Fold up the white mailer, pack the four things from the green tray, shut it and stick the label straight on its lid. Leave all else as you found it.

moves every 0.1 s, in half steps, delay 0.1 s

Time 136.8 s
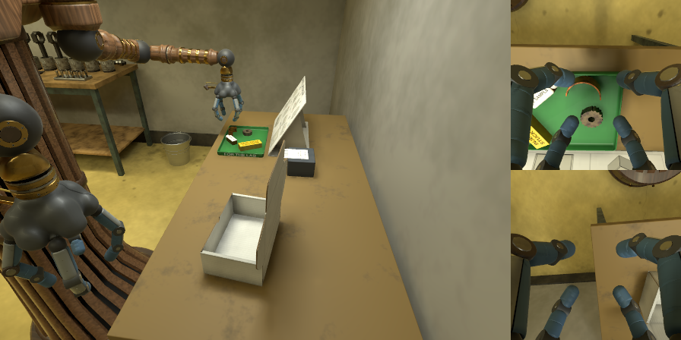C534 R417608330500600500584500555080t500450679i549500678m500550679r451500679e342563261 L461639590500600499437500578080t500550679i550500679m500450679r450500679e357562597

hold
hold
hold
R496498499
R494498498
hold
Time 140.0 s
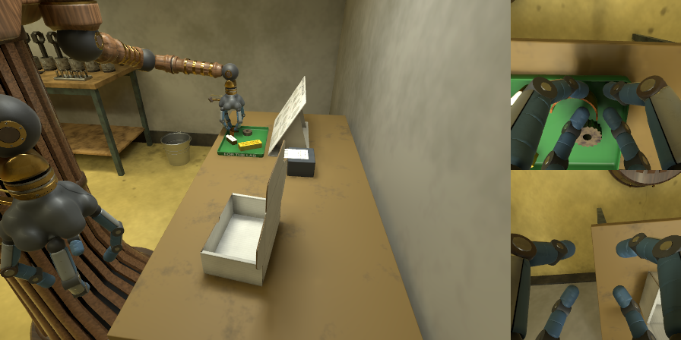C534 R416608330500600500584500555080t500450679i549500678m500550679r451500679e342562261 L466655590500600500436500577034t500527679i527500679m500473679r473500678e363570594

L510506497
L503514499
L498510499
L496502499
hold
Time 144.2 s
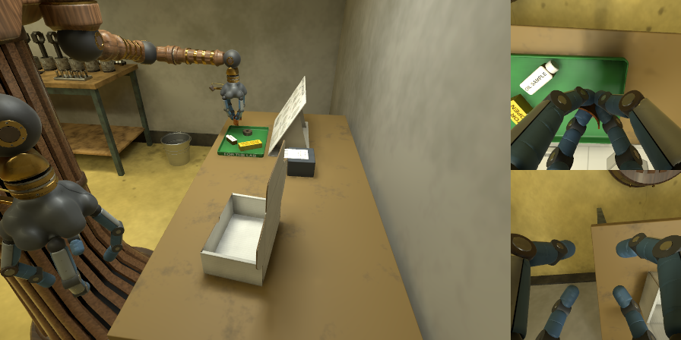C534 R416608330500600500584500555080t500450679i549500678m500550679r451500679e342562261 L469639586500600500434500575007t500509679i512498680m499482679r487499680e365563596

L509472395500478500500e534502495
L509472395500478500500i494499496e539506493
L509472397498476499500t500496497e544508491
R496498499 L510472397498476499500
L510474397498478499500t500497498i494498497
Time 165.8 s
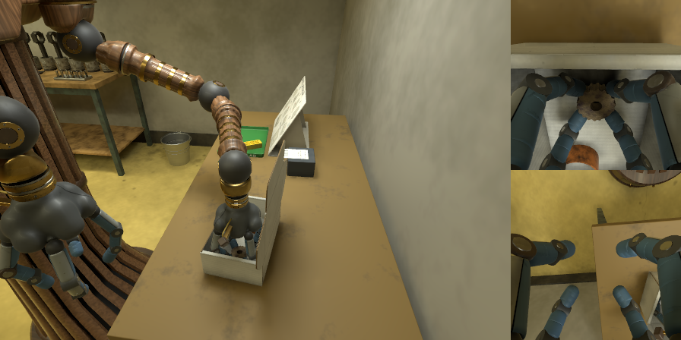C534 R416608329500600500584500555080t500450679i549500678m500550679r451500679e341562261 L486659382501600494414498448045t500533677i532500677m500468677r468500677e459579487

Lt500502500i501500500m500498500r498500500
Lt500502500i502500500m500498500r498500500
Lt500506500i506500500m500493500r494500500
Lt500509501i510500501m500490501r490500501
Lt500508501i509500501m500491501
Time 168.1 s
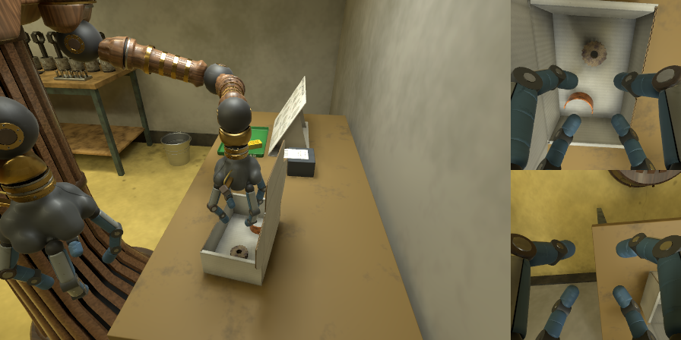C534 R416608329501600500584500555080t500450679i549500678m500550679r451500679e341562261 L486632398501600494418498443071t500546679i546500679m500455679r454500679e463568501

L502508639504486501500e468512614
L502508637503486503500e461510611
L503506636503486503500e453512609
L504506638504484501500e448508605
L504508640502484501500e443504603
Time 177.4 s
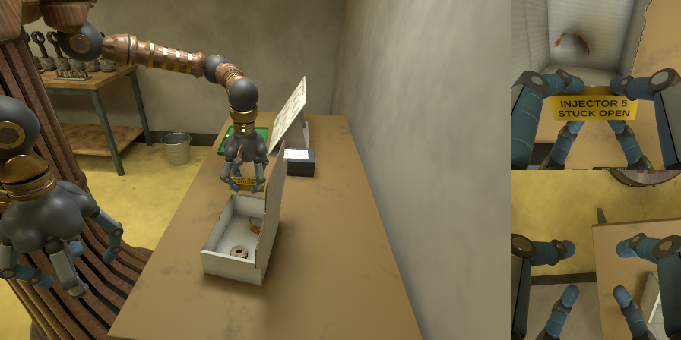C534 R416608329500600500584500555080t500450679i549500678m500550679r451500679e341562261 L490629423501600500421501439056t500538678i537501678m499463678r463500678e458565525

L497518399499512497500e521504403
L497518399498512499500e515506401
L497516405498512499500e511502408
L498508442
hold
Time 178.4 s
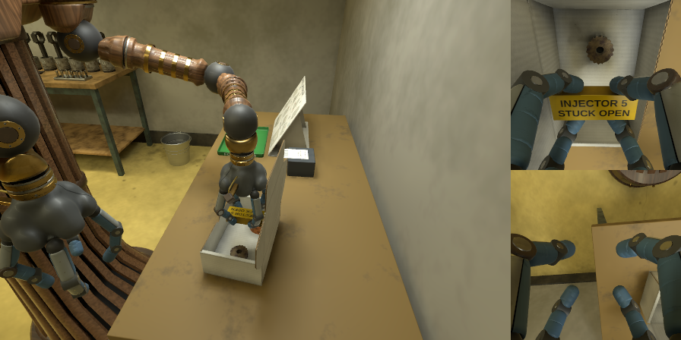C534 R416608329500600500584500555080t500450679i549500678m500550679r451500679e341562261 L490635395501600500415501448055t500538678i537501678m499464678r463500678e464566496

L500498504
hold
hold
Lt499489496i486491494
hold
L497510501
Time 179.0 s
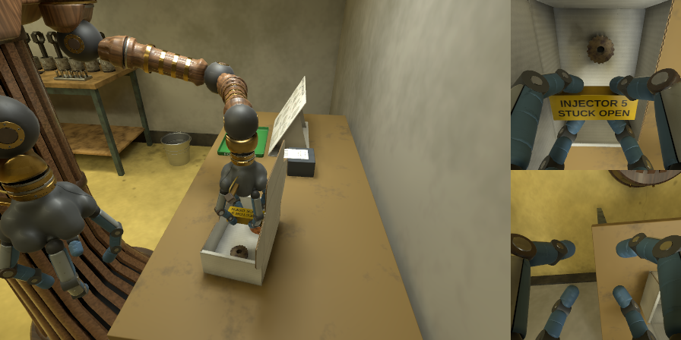C534 R416608329500600500584500555080t500450679i549500678m500550679r451500679e341562261 L490635395501600500415501448055t500538678i537501678m499464678r463500678e464566497

L495534502498502499500
L494556504
L497566503e491528495
L497566501
L499560502
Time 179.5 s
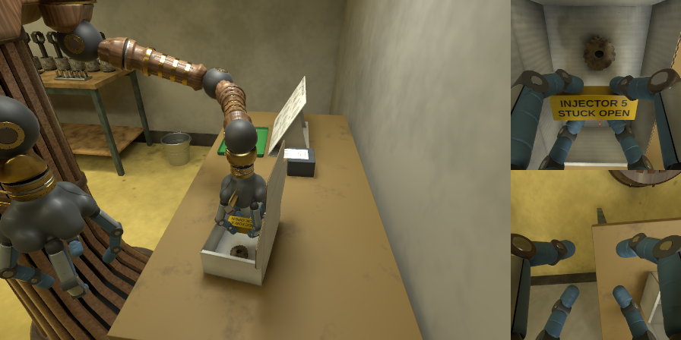C534 R416608329500600500584500555080t500450679i549500678m500550679r451500679e341562261 L490648395501600499414501449055t500538678i537501678m499464678r463500678e462573496

L497548503
L499530504501500498500
L499514504
L497504501
hold
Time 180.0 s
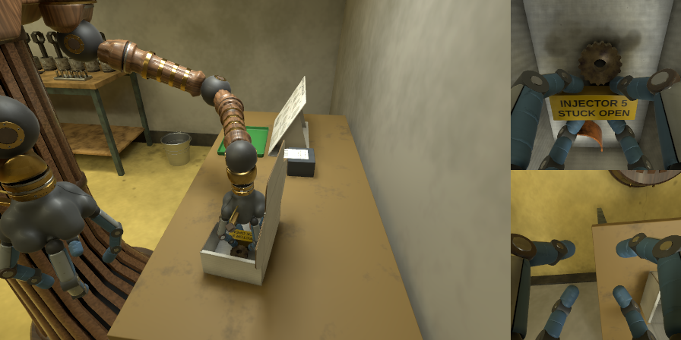C534 R416608329500600500584500555080t500450679i549500678m500550679r451500679e341562261 L490658395502600500414501449055t500538678i537501678m499464678r463500678e460577495

L499496502
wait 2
Lt499492496i489493495m507510496r511507495
Lt500497499i496497499m503503499r504503499
Lt500501500i501500500m500499500r499500500
Lt500501500i501500500m500499500
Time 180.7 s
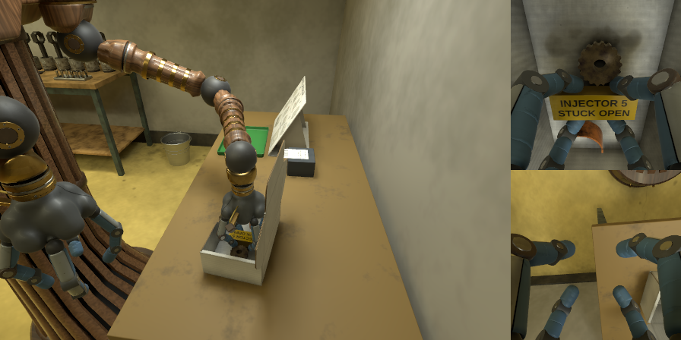C534 R416608329500600500584500555080t500450679i549500678m500550679r451500679e341562261 L490658395502600500414501449057t500539678i538502678m499463678r463499678e460577496

Lt500502500i502499500m501498500r498501500
Lt500502500i502499500m501498500r498501500
Lt500506500i507499500m501494500r493501500
Lt500507500i508498500m501492500r492502500
Lt500504500i506498500m501494500r494501500
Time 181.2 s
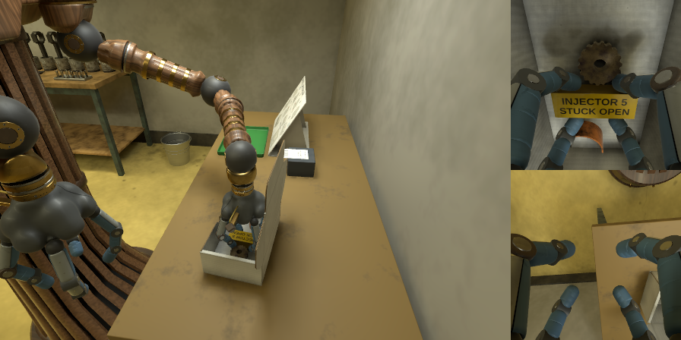C534 R416608329500600500584500555080t500450679i549500678m500550679r451500679e341562261 L490658395502600500414501449067t500544678i543501678m499458678r457499679e460577496

hold
hold
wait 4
L499482502
L499460502e509478499
L497428503e515462501
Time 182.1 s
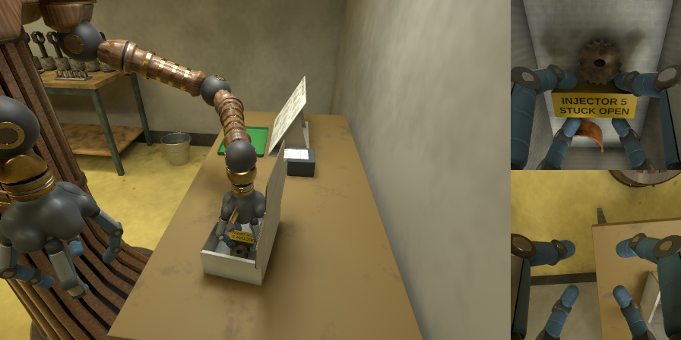C534 R416608329500600500584500555080t500450679i549500678m500550679r451500679e341562261 L490657395502600500414501449074t500547678i547500679m500454678r453500679e460577496

L496404505e516454504
L497398514e515452510
L495412530499496502500e510462525
L490450573499488502500e496490563
L485486616501484503500e481508602
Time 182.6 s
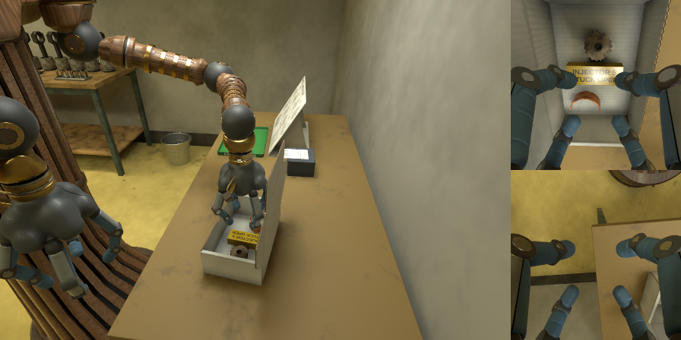C534 R416608329500600500584500555080t500450679i549500678m500550679r451500679e341562261 L489634398502600499415501448074t500547678i547500679m500454678r453500679e464566501

L482504636501482503500e469518619
L481506638499480502500e459516621
L479508637501478503500
L479508637501480503500
L480508635501480503500e436512610
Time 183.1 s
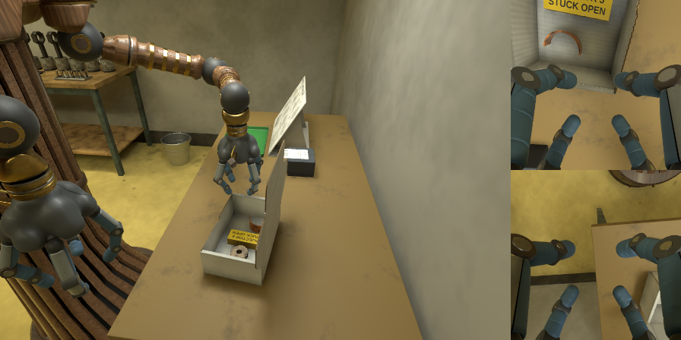C534 R416608330501600500584500555080t500450679i549500678m500550679r451500679e341562261 L485632432502600499425501433074t500547678i547500679m500454678r453500679e454569533

L482508636502480501500e431504607
L481508638502480501500e423504604
L481508638501480503500e415506597
L481506638501480503500e411500591
L480508635501480503500e407498583
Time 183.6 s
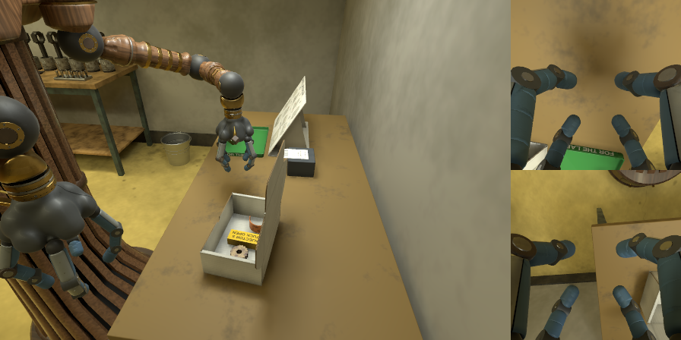C534 R416608329501600500584500555080t500450679i549500678m500550679r451500679e341563261 L479634469502600499439500421074t500547678i547500679m500454678r453500679e431572563

L480506635501480503500e404498575
L482504636502480501500e403494566
L480506633502480501500e401492559
L480506633502480501500e405490550
L482506634502480501500e407490542
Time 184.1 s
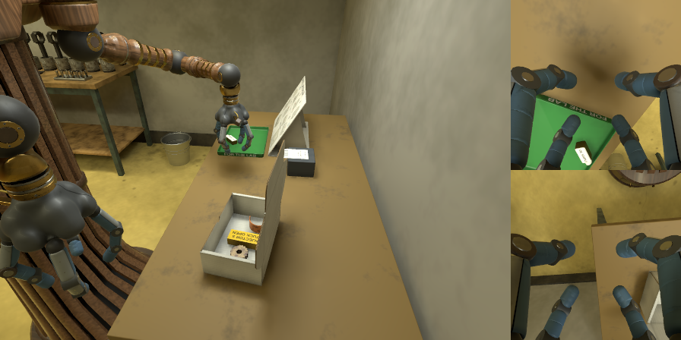C534 R416608330501600500584500555080t500450679i549500678m500550679r451500679e341562261 L473637510501600499457500410074t500547678i547500679m500454678r453500679e396570587

L480506633501480503500e410490537
L480504633501480503500e414488530
L480504633502480501500e419490523
L481504632502480501500e425488519
L483504622502482501500e437488515
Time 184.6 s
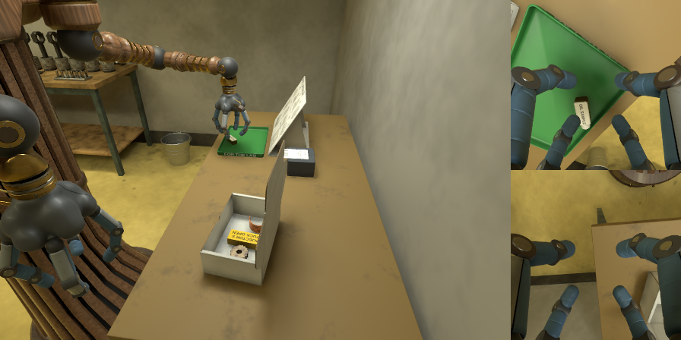C534 R416608330501600500584500555080t500450679i549500678m500550679r451500679e341562261 L468638543500600499473499404074t500547678i547500679m500454678r453500679e376568593

L489502575503488499500
L495500524
hold
hold
hold
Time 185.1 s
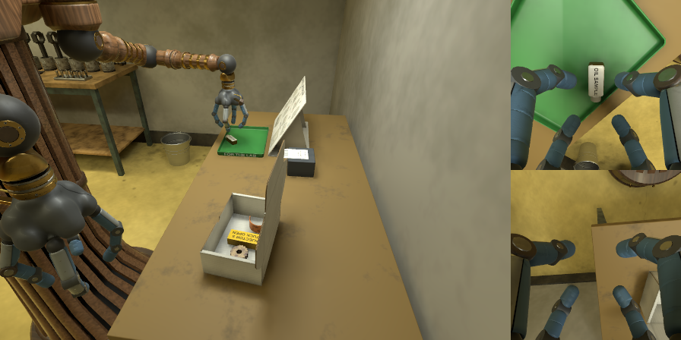C534 R416608330500600500584500555080t500450679i549500678m500550679r451500679e341562261 L465639561500600500482500402074t500547678i547500679m500453678r453500679e367567595

hold
L496498499
L497498497
L497498497
hold
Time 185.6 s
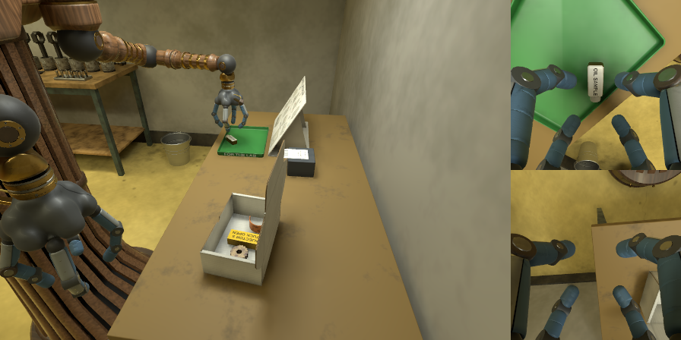C534 R416608330500600500584500555080t500450679i549500678m500550679r451500679e341562261 L465639560500600500482500402074t500547678i547500679m500453678r453500679e367567595

hold
L504530489t500498500i498500500m500501500r502500500
L511562483t500496500i496500500m500504500r505500500
L510562485e518530487
L505546491t500496500i496500500r505500500e512518492
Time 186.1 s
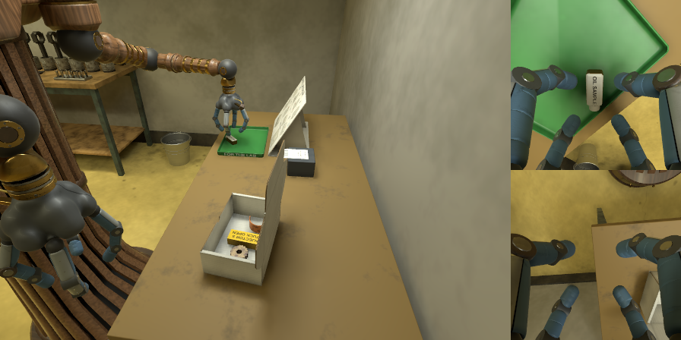C534 R416608330500600500584500555080t500450679i549500678m500550679r451500679e341562261 L467648557500600500482500402069t500544678i545500679m500455678r456500679e369572593

L500534496t500496500i496500500m500504500r505500500
L497528497i496500500
L496526500t500498500m500504500
L497526501t500498500i496500499m500503499r505500499
L500514500t500499500i499500500m500500501r501500500
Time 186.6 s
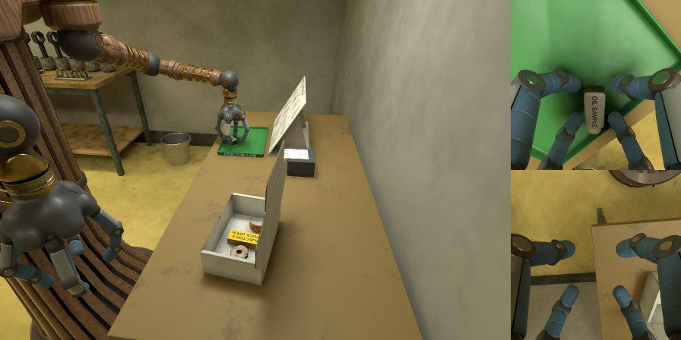C534 R416608330500600500584500555080t500450679i549500678m500550679r451500679e341562261 L467656557500600500482500402060t500540678i540500678m500460678r461500679e369576592

Lt500498499i496500499m500503499r503500499
Lt500494498i490500497m500510497r507500497
L496500499t500500501i501500501m500500501r495500502
Lr494500502
L498498499m500495502r492499503
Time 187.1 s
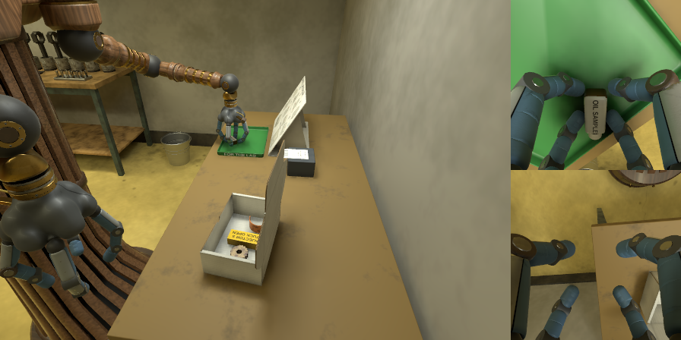C534 R416608330500600500584500555080t500450679i549500678m500550679r451500679e341563261 L467659557500600500482500402050t500535677i533500677m500466677r468501677e369577591

Lr493500502
Lt500497500i497500500m500503500r500500501
Lt500491500i491500500m500510500r508500500
Lt500488500i488500500m500513500r512500500
Lt500488500i488500500m500513500r513500500
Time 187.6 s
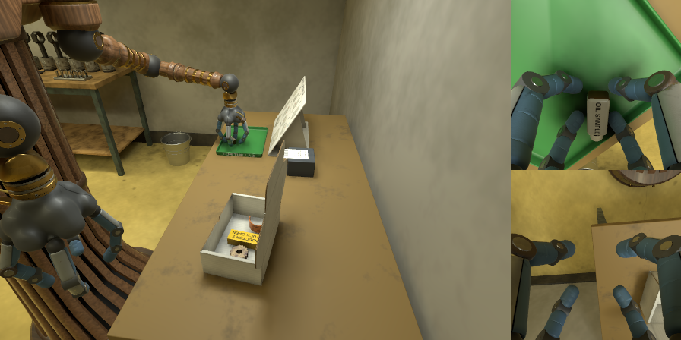C534 R416608330500600500584500555080t500450679i549500678m500550679r451500679e341562261 L467659557500600500482500402051t500535679i535500679m500464679r463500679e369577591

Lt500498498i498500498m499504497r503500498
Lt500495496i493501495m498511493r509499494
Lt500491494i487501492m498517490r514498491
Lt500493496i491501495m498512494r511498494
Lt500492496i490501495m498513494r512498494
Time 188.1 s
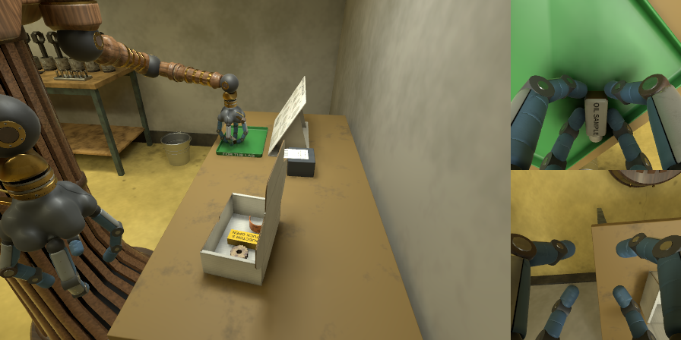C534 R416608330500600500584500555080t500450679i549500678m500550679r451500679e341562261 L467659557500600500482500402040t500529678i529499678m501470678r469501678e369577591

Lt500491496i488501495m497515494r514497494
Lt500490495i487502494m497516492r515497493
hold
hold
Lm496516492
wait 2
L498496499
L498488499
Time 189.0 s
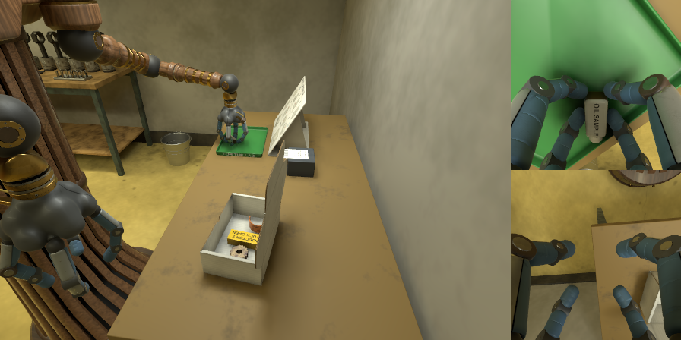C534 R416608330500600500584500555080t500450679i549500678m500550679r451500679e341562261 L467659557500600500482500402038t500528678i528499677m502471678r470501678e369577591

L498474499m495516493r515496493
L498456499e505476508
L498440499e507468511
L498432499i488503494m495516492e507466511
L498434499e507470509
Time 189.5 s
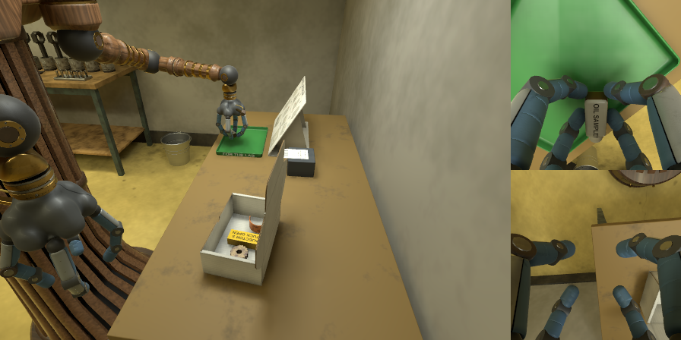C534 R416608330500600500584500555080t500450679i549500678m500550679r451500679e341562261 L467648557501600500482500402038t500528678i528499677m501470678r470501678e369573593

L497460501e507484505
L498486499i488504495m494516493r516495493e506494502
hold
hold
hold
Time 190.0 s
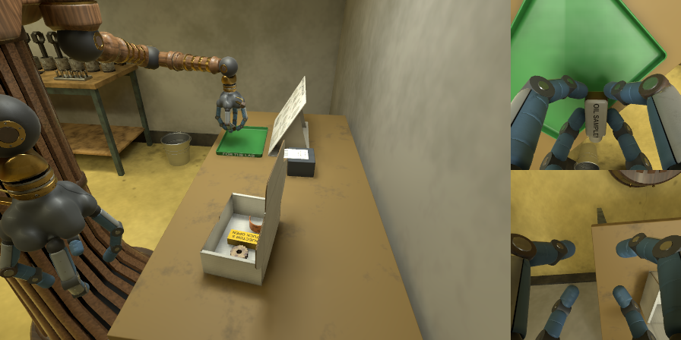C534 R416608330500600500584500555080t500450679i549500678m500550679r451500679e341563261 L467641557500600500482500402038t500528678i528499677m501470678r470501678e370568594

hold
L503486463500516500500
L507476428500532500500m493516492r516494493
L509472414500538500500e553484494
L507472413500536500500e556482493
L506472415500536500500e559484490
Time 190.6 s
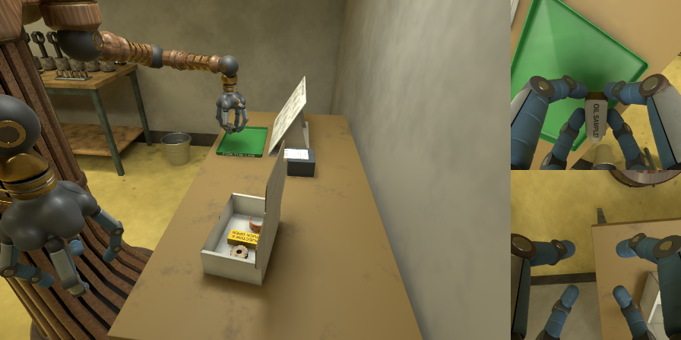C534 R416608330500600500584500555080t500450679i549500678m500550679r451500679e341562261 L469637545500600500463500407038t500528678i528499677m501470678r469501678e377566594

L507472417498538499500e560486488
L507470417498538499500e563484485
L508472415500536500500
L508476415500536500500
L508480415500536500500i489505495m492517492r517494492
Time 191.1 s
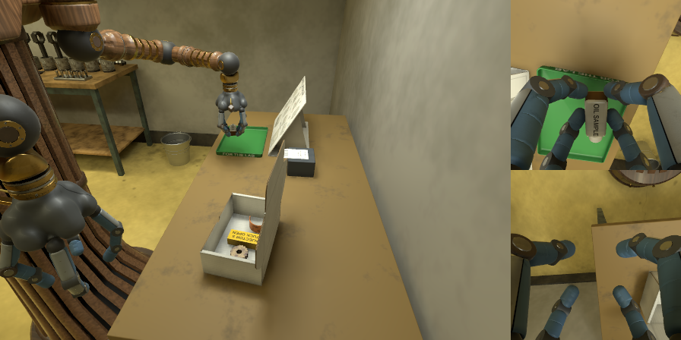C534 R416608330500600500584500555080t500450679i549500678m500550679r451500679e341562261 L472630521501600500433501426038t500528678i528499677m501470678r469501678e393562590

L506482415498536499500e571486469
L507486413498536499500
L509490414500538500500
L509494414500538500500
L509498414498536499500
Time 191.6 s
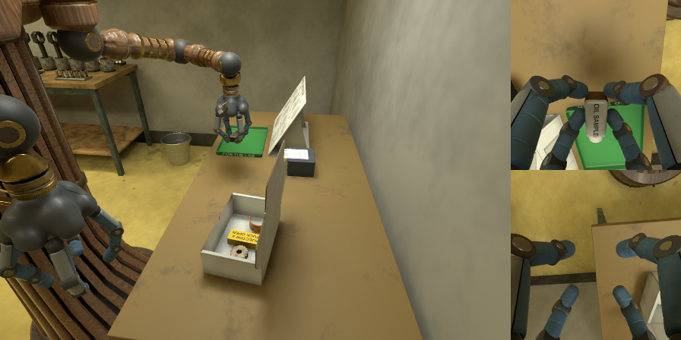C534 R416608330500600500584500555080t500450679i549500678m500550679r451500679e341562261 L475626495501600500410501457038t500528678i528500677m501470678r469501678e417559579

L507498413498536499500e568496448
L507498413500536500500e569492447
L507498413500536500500e569492440
L507498413498536499500i490505495m491517491r517493491e563496438
L509498414498536499500e560496435
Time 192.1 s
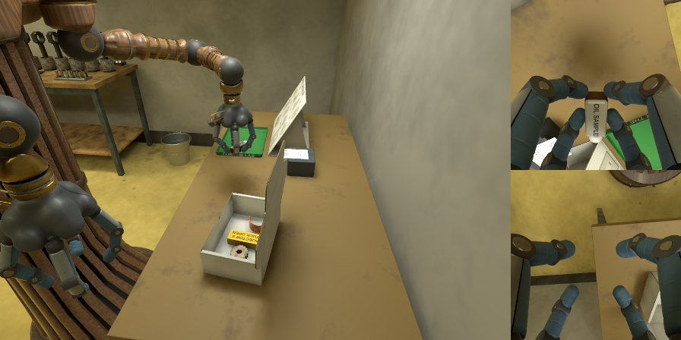C534 R416608330500600500584500555080t500450679i549500678m500550679r451500679e341562261 L478626473500600500401500487038t500528678i528500677m501470678r469501678e433558567

L508500415501538498500
L508500415501538498500
L507500413498536499500
L509504414498536499500e547498426
L508506415499536497500e545492425
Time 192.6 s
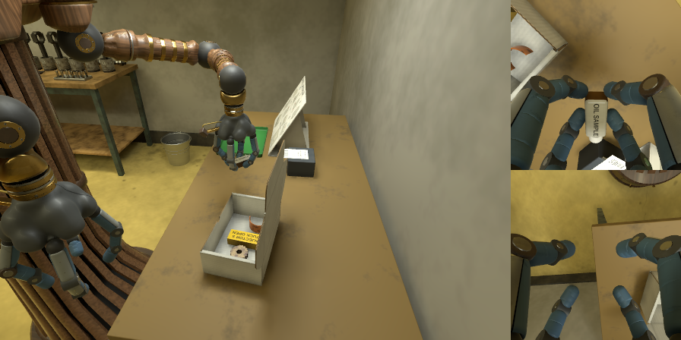C534 R416608329500600500584500555080t500450679i549500678m500550679r451500679e341562261 L481626449500600500403500523038t500528678i528500677m501470678r469501678e449557548

L508508415499536497500e540498421
L506510415498536499500e536500421
L507512417498536499500
L507514417501538498500i491505496r516492492
L508514415501538498500
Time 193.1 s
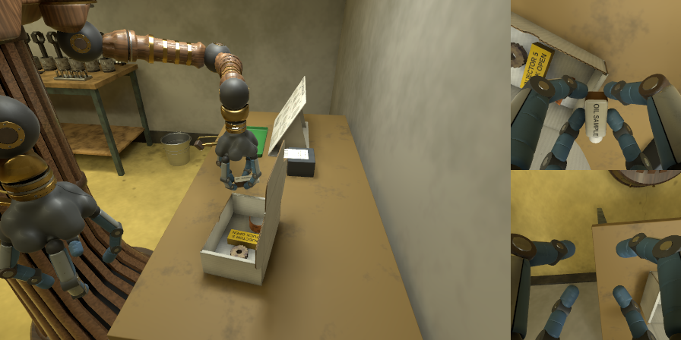C534 R416608329500600500584500555080t500450679i549500678m500550679r451500679e341562261 L484629425500600500417500555038t500528678i528500677m501470678r469501678e460556527

L508512415499536497500e521502416
L507512417498536499500e517498419
L507514417498536499500e514498416
L507512424499534497500e510498421
L504506455499520497500
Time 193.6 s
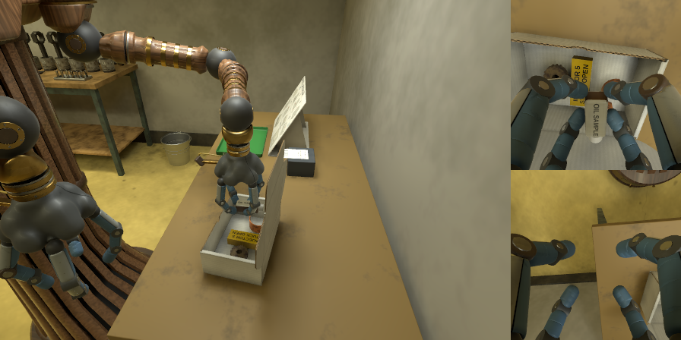C534 R416608329500600500584500555080t500450679i549500678m500550679r451500679e341562261 L487634401500600500441500581038t500528678i528500677m501470678r469501678e466556503

L500500487
hold
hold
L499498504498500499500
hold
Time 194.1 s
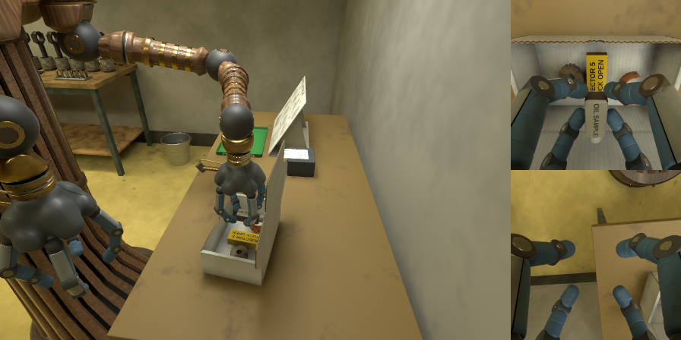C534 R416608330500600500584500555080t500450679i549500678m500550679r451500679e341562261 L488635395501600500449501586038t500528678i528500677m501470678r469501678e467555497

L499512502
L501540503
L501560503
L501566503e493532491
L499556502
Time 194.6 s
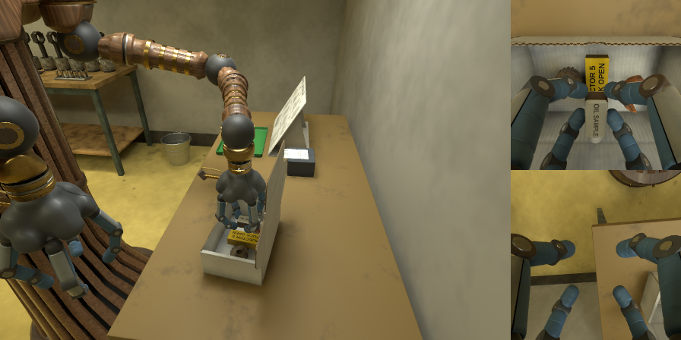C534 R416608329500600500584500555080t500450679i549500678m500550679r451500679e341562261 L488643395501600500449501586038t500528678i528500677m501470678r469501678e466560497

L497536501
L497518503
hold
Li491506496r517491491
L499498502
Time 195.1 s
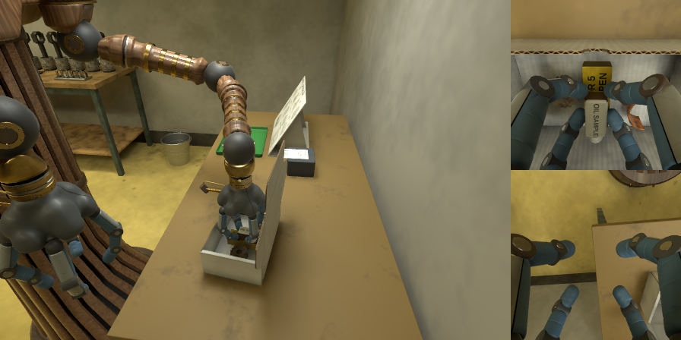C534 R416608329500600500584500555080t500450679i549500678m500550679r451500679e341562261 L488652395501600500449501586038t500528678i528500677m501470678r469501678e464565496

L499498502
Li492502496r516492492
Lt500493497i497496499r516493492
L498496506i498494500
hold
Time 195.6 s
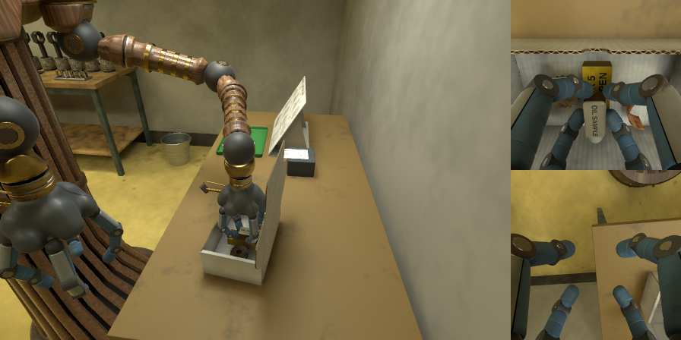C534 R416608329500600500584500555080t500450679i549500678m500550679r451500679e341562261 L488652395501600499449501586038t500526677i524506676m501468679r470499677e464565496

L500498504
Lt500495497i497495498m492520490r516494492
Lt500496498
L497498501t500497499i497497499m496516493r512496495
Lt500500501i498500500m499505498r503496499
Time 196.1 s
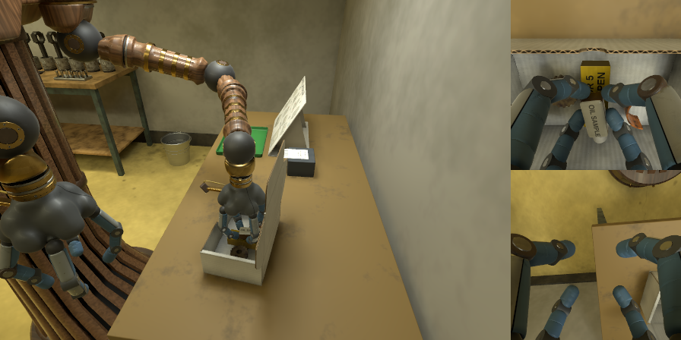C534 R416608329500600500584500555080t500450679i549500678m500550679r451500679e341562261 L489652395501600499449501586036t500523675i526501677m499468679r471502677e464565496

Lt500502501i499502500m501499500r498498501
Lt500503500i500501499m500498500r497497500
Lt500504500i501501499m500498500r497498500
Li502500500m500498500r497498500
Lt500507501i508500501m500495500r494499501
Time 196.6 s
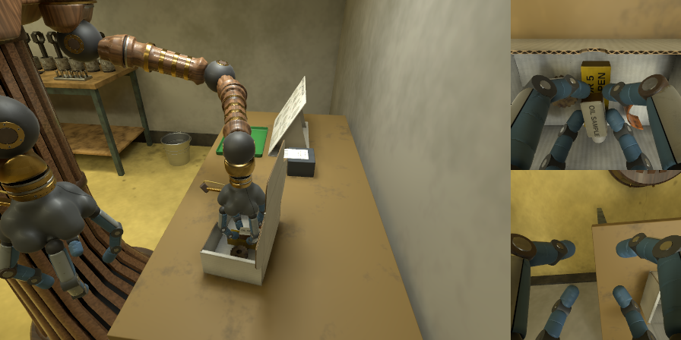C534 R416608329500600500584500555080t500450679i549500678m500550679r451500679e341562261 L489652395501600499449501586042t500526676i526502677m500465679r468501677e464565496

Lt500509502i510499502r492499501
Lt500509502i509498502m500497500r494500501
Li506498501m500500499r498500501
Lt500503501
Lm500501500
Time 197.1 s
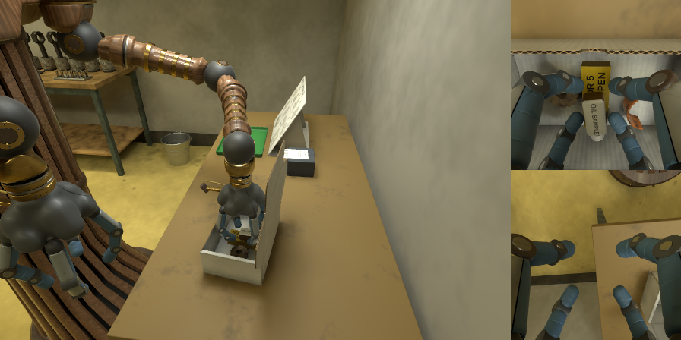C534 R416608329500600500584500555080t500450679i549500678m500550679r451500679e341562261 L489652395501600499449501586057t500537678i537501679m500461679r461500679e464565496

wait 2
L499494502
L499474502
L497448503
L497420503e510458502
L497396503498504499500e512442507
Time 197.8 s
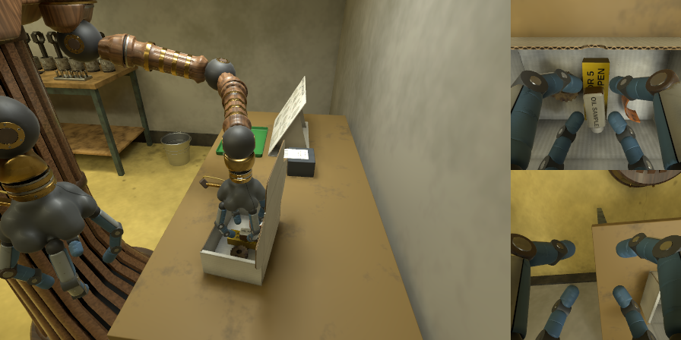C534 R416608329500600500584500555080t500450679i549500678m500550679r451500679e341562261 L489646395501600499449501586057t500538679i538500679m500461679r461500679e465562497

L487380506496520494500e510436525
L474374512491538490500e506440536
L468372516488548487500e501442549
L464370517484554486500e496446556
L464370517484556486500e493446559
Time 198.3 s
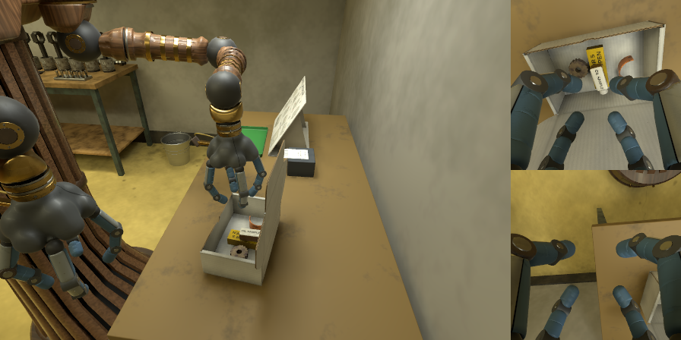C534 R416608329500600500584500555080t500450679i549500678m500550679r451500679e341562261 L484614397508599492472510595057t500538679i538500679m500461679r461500679e467545507

L466370517484558486500e490448556
L464372517487558484500e488456551
L469374514487556482500e488464545
L497398514486554480500e486478544
L534430511488554476500e487500542
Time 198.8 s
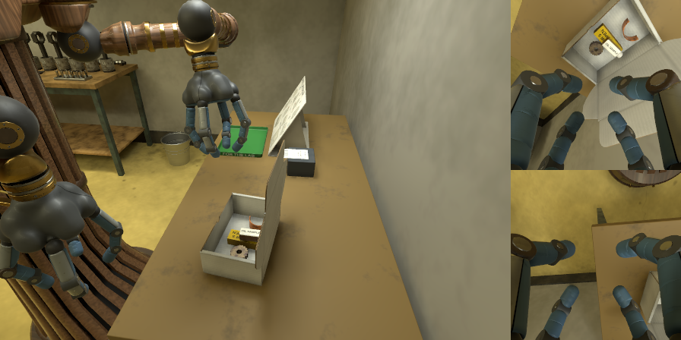C534 R416608329500600500584500555080t500450679i549500678m500550679r451500679e341562261 L475579400515595472527523593057t500538679i538500679m500461679r461500679e464531522

L580478498489552472500e491528529
L613518484488550470500e496552511
L625538480488550468500e497562503
L618538482488546468500e497558501
L571526492493526478500
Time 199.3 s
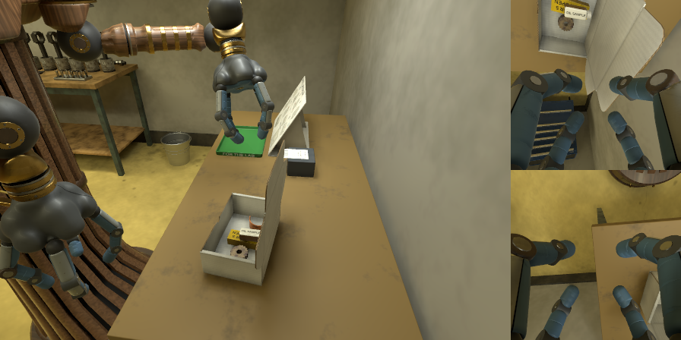C534 R416608329500600500584500555080t500450679i549500678m500550679r451500679e341562262 L498574397520587454574518565057t500538679i538500679m500461679r461500679e461539528

L523510500497508490500
hold
hold
hold
hold
